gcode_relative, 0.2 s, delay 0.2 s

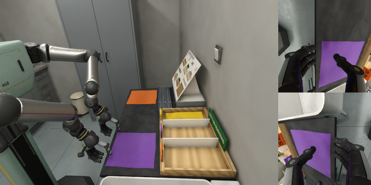R 532 -92 49, 49 1 -87, -87 0 -49, 48, tips 0 -33 145, 23 32 147, 0 32 147, -23 32 147. L 533 95 50, 38 2 -92, 92 -1 38, 48, tips 0 34 145, 23 -32 147, 0 -32 147, -23 -32 146. Base. Camera 843 -637 682, -15 88 -45, 99 11 -11

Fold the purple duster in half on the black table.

T1 G91 G1 X1.8 Y0.0 Z-17.1
T2 G91 G1 X1.6 Y-0.7 Z-15.9 A0.0 B0.0 C0.0 S48.2
